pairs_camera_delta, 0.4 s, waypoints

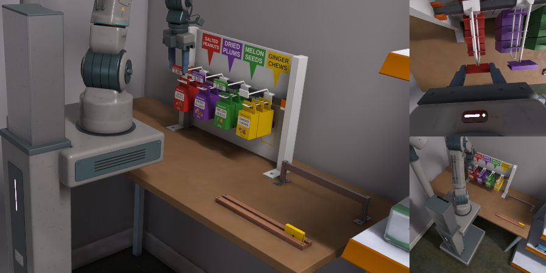R -87 -232 1792, -2 91 42, 68 32 -66, 54. Base. Camera 707, 8 -93 -36

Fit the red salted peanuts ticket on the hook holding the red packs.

position x=+1 y=+1 z=+1 rotation rx=+0.1 ry=+0.1 rz=+0.0 grip=+11 | base forward=+0 left=+0 turn_left=+0.0
